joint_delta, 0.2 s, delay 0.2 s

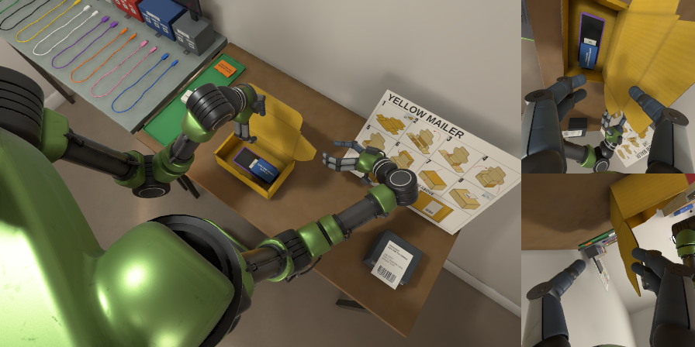R joints 24 20 82 59 -86 -161, 584 -220 944, -13 93 -35, -94 0 34, 65, tips 0 -42 145, 12 41 147, -12 41 146. L joints -40 14 133 -33 -101 -146, 463 -19 1059, 23 -13 -96, 96 19 20, 60, tips 0 39 145, 12 -38 147, -12 -38 146. Torso joints 607. Base. Camera 135 -301 1757, 29 24 -93, 61 -79 -2

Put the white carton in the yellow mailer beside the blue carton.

R500500500501500500501t500500500i500500500m500501500 L620535541434431536499t500500500i500500500m500500500
